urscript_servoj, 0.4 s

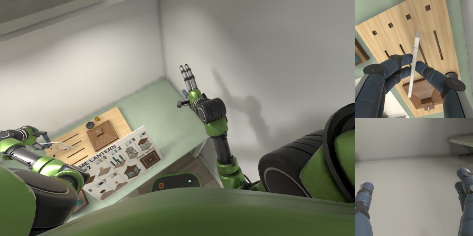R joints -15 -14 140 0 -80 0, 529 -100 445, 96 25 -7, 7 2 100, 126, tips 0 -75 146, 12 74 147, -12 74 147. L joints 58 22 77 33 -78 120, 420 662 187, -2 0 -100, 100 -1 -2, 1, tips 0 9 145, 12 -9 147, -12 -9 146. Torso joints 793. Base. Head -8 64. Camera 94 -7 977, 43 -6 -90, -14 -99 0
servoj([-0.2642, -0.2428, 2.4444, -0.0041, -1.4023, 0.0049]) # right
rq_move(0) # right
set_thumb([0.000, -0.075, 0.146]) # right
set_index([0.012, 0.074, 0.147]) # right
set_middle([-0.012, 0.074, 0.147]) # right
servoj([1.0158, 0.3804, 1.3354, 0.5778, -1.3598, 2.0920]) # left
rq_move(253) # left
set_thumb([0.000, 0.009, 0.145]) # left
set_index([0.012, -0.009, 0.147]) # left
set_middle([-0.012, -0.009, 0.146]) # left
set_torso([0.793])
set_base([0.000, 0.000, 0.0000])
set_head([-0.1381, 1.1177])

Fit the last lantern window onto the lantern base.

servoj([-0.2624, -0.2429, 2.4442, -0.0029, -1.4023, 0.0042]) # right
servoj([1.1156, 0.6283, 0.9496, 0.5884, -1.8206, 1.2182]) # left
rq_move(255) # left
set_thumb([0.000, -0.003, 0.139]) # left
set_index([0.012, 0.001, 0.143]) # left
set_middle([-0.012, -0.001, 0.143]) # left
set_base([0.000, 0.000, -0.0001])
set_head([-0.1387, 1.1149])
